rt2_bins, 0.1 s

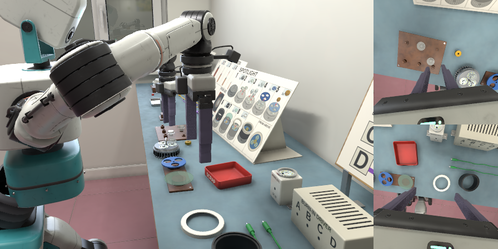R 379 -326 971, 0 0 -100, -20 -98 0, 128. L 494 218 857, 0 0 -100, 15 -99 0, 38. Base. Camera 103 -953 1243, 35 88 -31, 93 -38 -2

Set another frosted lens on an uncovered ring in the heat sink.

0 128 128 128 128 128 128 0 130 132 124 127 128 131 178 128 128 128
